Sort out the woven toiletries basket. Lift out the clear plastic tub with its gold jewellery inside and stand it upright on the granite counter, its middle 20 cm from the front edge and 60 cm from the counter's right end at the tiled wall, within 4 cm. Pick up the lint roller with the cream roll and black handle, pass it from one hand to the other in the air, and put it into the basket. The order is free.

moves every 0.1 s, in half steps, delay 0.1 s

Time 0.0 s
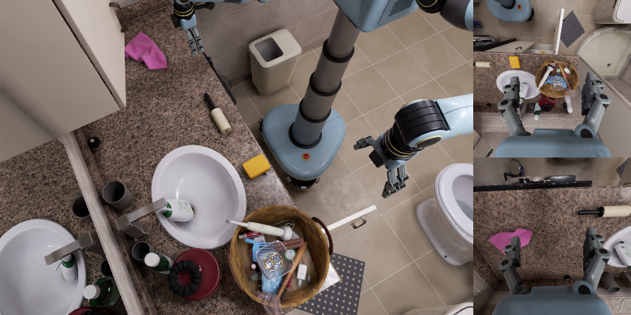C567 R453755472500600500547500412104e519725506 L576695322500600501547501411104e652637345

hold
L498502499501494503500
L493508496501486505500
L486518489503472511500
L477526484502456515500
L466536479506440520500e500550493
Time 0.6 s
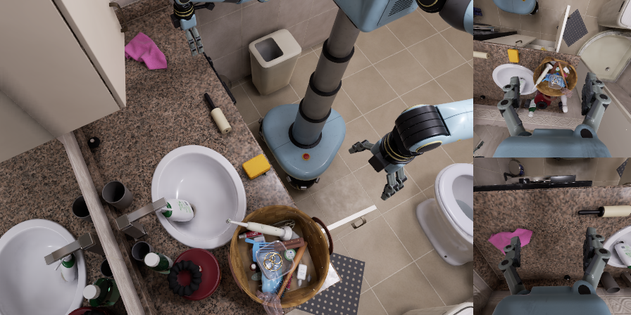C567 R452755472500600500547500412104e519725506 L573698320493600502562506422104e653645344

L456546476511428525491e497528493
L449550472512420526500e494490499
L445552471515418525483e483454497
L443550470518418525500e465422495
L439552470519418526489
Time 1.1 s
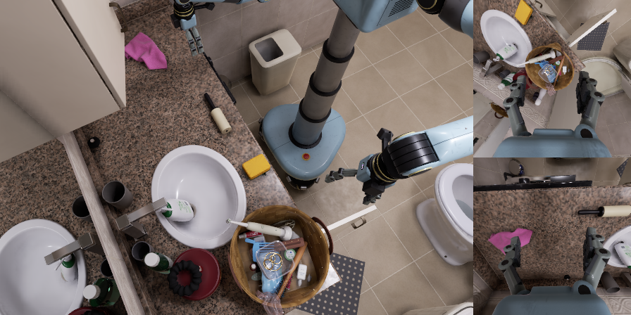C567 R453756472500600500547500412104e519726506 L561711314472596502594528480086e648639343

L438550467520416524500
L438554467520416524487
L437552464522416522500
L439552465522418522487
L440552464523418521500
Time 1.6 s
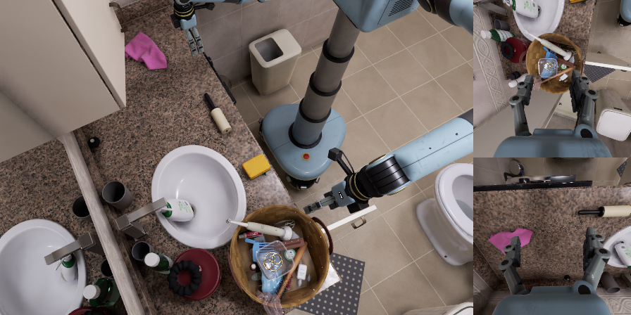C567 R453755472499600500547500412104e520725506 L545724306456590494575541552061e626626341

L440554464523416521488
L445550464521418520500
L463534476514442515500
L483514490505474508500
L498502499
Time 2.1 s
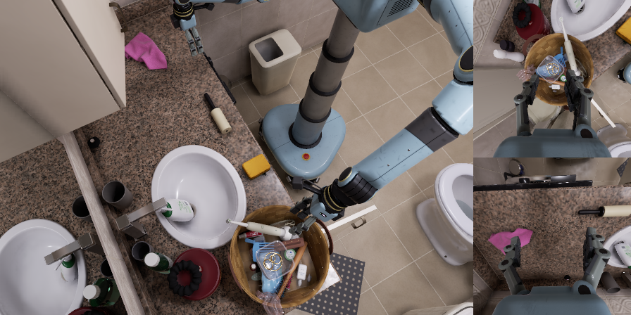C567 R452756471500600500547500412104e519725506 L534735299452586481530536588050e605626342

hold
hold
hold
hold
R502498501
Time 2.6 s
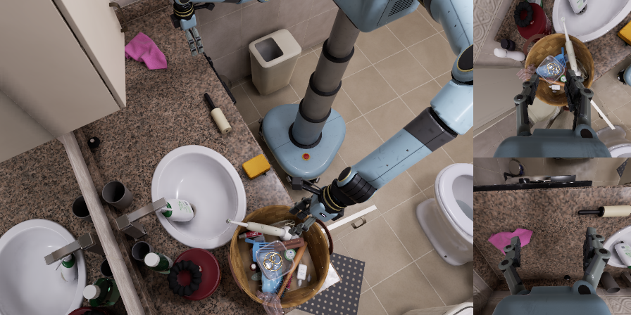C567 R452756472500600500547500412104e519725506 L534735299452585481530537588050e605626342

hold
L501498503
hold
L502498501
hold
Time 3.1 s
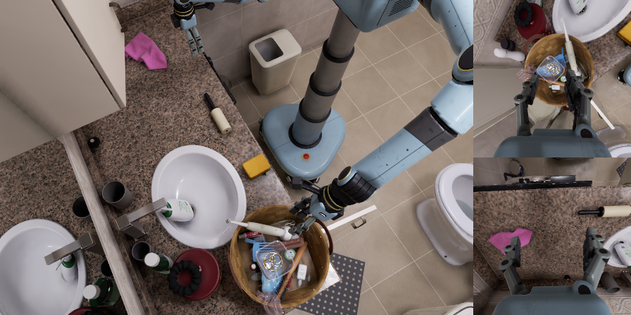C567 R453755472500600500547500412104e519725506 L534734299452585481530537588050e605626342

hold
R500502500 L500500500
R499512502e500512500 L499510502e500512500
R499528502e500528500 L499528502e500528500
R502544501e502544501 L502546501e498544499
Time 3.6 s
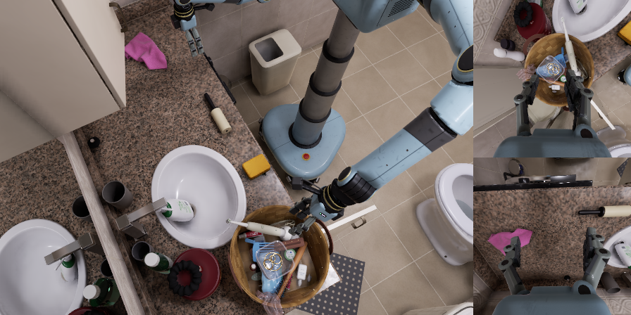C567 R452758472500600500547500412104e519728506 L535737300452585481530537588049e605629342

R500552500e502548501 L501552498e496548500
R500552500e502548501 L500552500e496550500
R502546501e500548500 L500546500e500548500
R502532501e498542499 L500532500e507538500
hold
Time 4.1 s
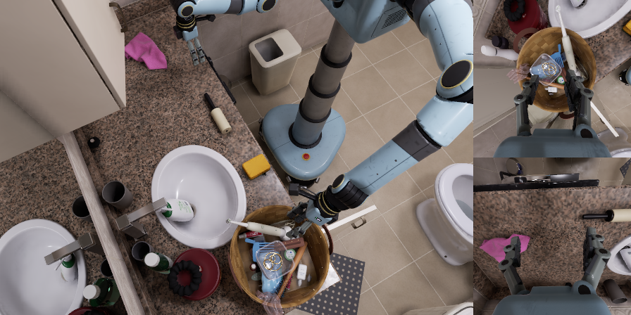C567 R453770472500600500547500412104e520740506 L534749299452585481530537588050e605641342

hold
hold
hold
L501502503
hold
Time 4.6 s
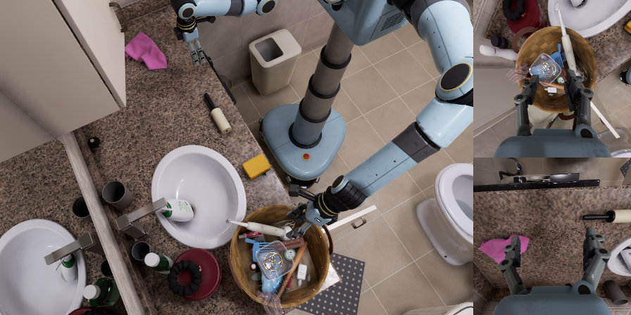C567 R453770472500600500547500412104e519740506 L534749299452585481530537588049e606641342

L502498501
L505494496
L510486492501498503500
L518480485501498505500
L526474481503496507500
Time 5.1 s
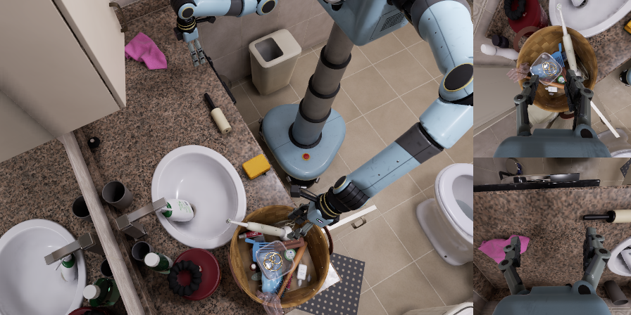C567 R452771472500600500547500412104e519740506 L536747298450585481529537588050e610641341

L534468474505496508500
L541466471505494508500
L549468469505494508500
L554472469505492508500
L558480470505490508500
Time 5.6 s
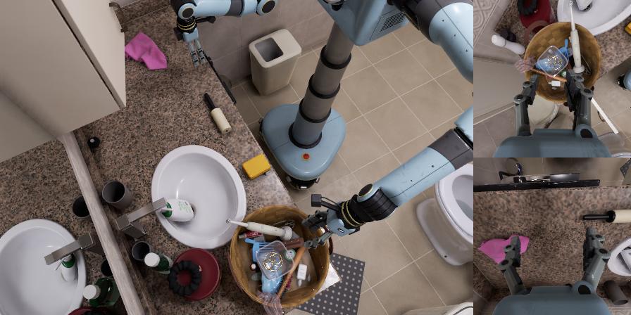C567 R453771472500600500547500412104e519740506 L547739290446582482522535591050e629646340

L562490472505488508500
L560502473506488506500
L556514478508486507500
L546526481507484504500
L534540486507480504500e545616518
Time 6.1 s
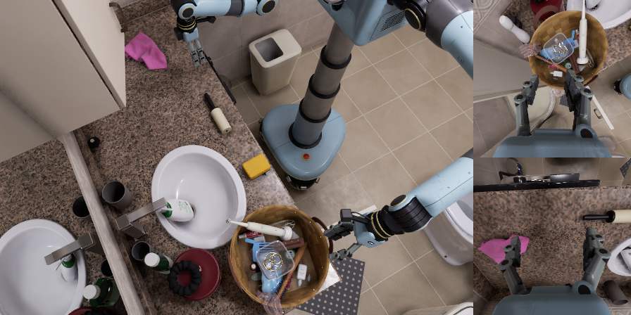C567 R453771472500600500547500412104e519740506 L560741284443580481510530595050e651667342

L519548488506478501500e529626522
L501554494508476502500
L483556497508476502500
L464552502506476501500
L447548506506474501500
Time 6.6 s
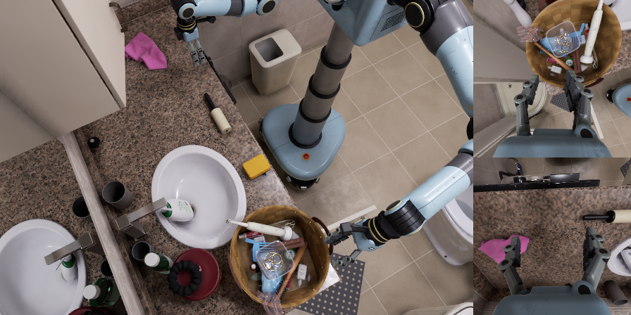C567 R453770472500600500547500412104e519740506 L559754282446581475491524597050e650699348

L433540511506474501500
L423530514506474501500
L418518516504476500500
L416508519504478500500
L418498520503480499500
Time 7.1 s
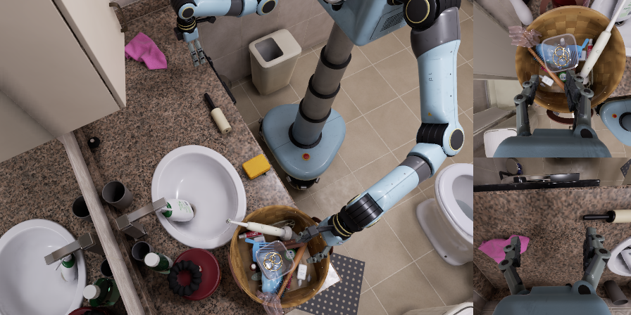C567 R453770472500600500547500412104e520740506 L540761286452582469471518594050e629721354

L424492522502480501500
L434486521502482501500
L444486520502486501500
L456484515502490501500
L468490511502492501500
